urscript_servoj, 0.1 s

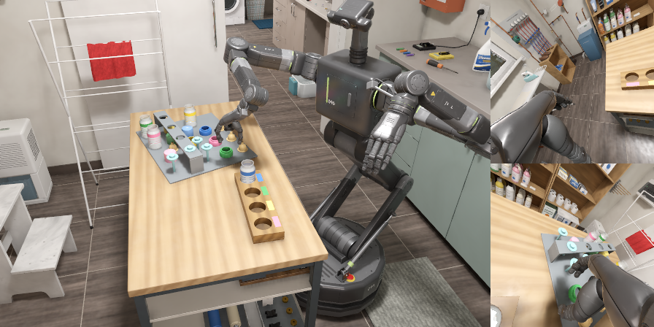R joints 110 37 -110 114 -112 98 -53, 469 -198 139, 0 0 -100, 62 -78 0, 62, tips 15 8 124, 24 85 126, 6 85 126, -10 41 62, -22 40 57. L joints 97 88 -53 125 84 -99 48, 352 397 317, 0 0 -100, -97 -24 0, 96, tips 15 12 123, 21 -106 124, 4 -106 125, -13 -107 122, -28 -104 102. Torso joints 274. Base. Camera 1201 980 950, -47 -69 -55, -82 57 -2
servoj([1.9118, 0.6407, -1.9125, 1.9889, -1.9462, 1.7146, -0.9228]) # right
rq_move(91) # right
set_thumb([0.015, 0.008, 0.124]) # right
set_index([0.024, 0.085, 0.126]) # right
set_middle([0.006, 0.085, 0.126]) # right
set_ring([-0.010, 0.041, 0.062]) # right
set_little([-0.022, 0.040, 0.057]) # right
servoj([1.6848, 1.5349, -0.9314, 2.1833, 1.4731, -1.7224, 0.8291]) # left
rq_move(0) # left
set_thumb([0.015, 0.012, 0.123]) # left
set_index([0.021, -0.106, 0.124]) # left
set_middle([0.004, -0.106, 0.125]) # left
set_ring([-0.013, -0.107, 0.122]) # left
set_little([-0.028, -0.104, 0.102]) # left
set_torso([0.274])
set_base([0.000, 0.000, 0.0000])

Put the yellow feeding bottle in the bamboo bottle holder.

servoj([1.9359, 0.8217, -1.9455, 2.0187, -1.9651, 1.7336, -0.9547]) # right
rq_move(90) # right
set_index([0.024, 0.084, 0.126]) # right
set_ring([-0.010, 0.040, 0.064]) # right
set_little([-0.022, 0.040, 0.058]) # right
servoj([1.6841, 1.5367, -0.9319, 2.1824, 1.4726, -1.7213, 0.8272]) # left
